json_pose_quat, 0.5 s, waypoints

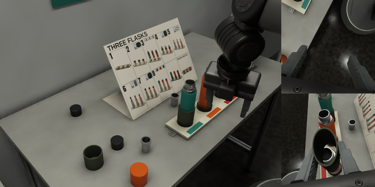R 494 -63 245, 22 75 -62, 96 -28 0, 35. L 436 379 273, -2 -27 -96, -100 9 0, 74. Base. Camera 413 944 687, 34 -74 -58, -91 -42 0
{"right": {"position": [0.494, -0.063, 0.245], "rotation": [0.260, -0.721, -0.539, -0.350], "gripper": 0.035}, "left": {"position": [0.436, 0.379, 0.273], "rotation": [0.100, 0.669, -0.730, 0.094], "gripper": 0.074}, "base": [0.000, 0.000, 0.000]}

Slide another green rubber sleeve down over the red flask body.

{"right": {"position": [0.485, -0.047, 0.235], "gripper": 0.034}}
